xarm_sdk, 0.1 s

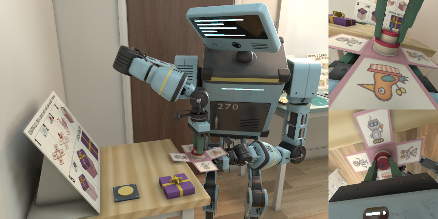R 359 -171 31, 1 0 -100, -90 -43 -1, 33. L 363 -179 -26, 44 -90 0, -90 -44 0, 110. Base. Camera 1301 -122 492, -94 -18 -30, -19 98 -1
right.set_servo_cartesian([358.8, -170.5, 31.1, -179.6, -0.1, -64.7])
right.set_gripper_position(254)
left.set_servo_cartesian([363.0, -179.0, -25.5, -140.3, -89.7, -103.9])
left.set_gripper_position(850)
base.move(0.0, 0.0, 0.0)

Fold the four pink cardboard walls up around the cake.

right.set_servo_cartesian([361.7, -176.3, 13.1, -179.5, -0.1, -64.6])
right.set_gripper_position(211)
left.set_servo_cartesian([369.4, -191.7, -25.5, -131.9, -89.7, -112.3])
base.move(0.0, -0.2, 0.0)
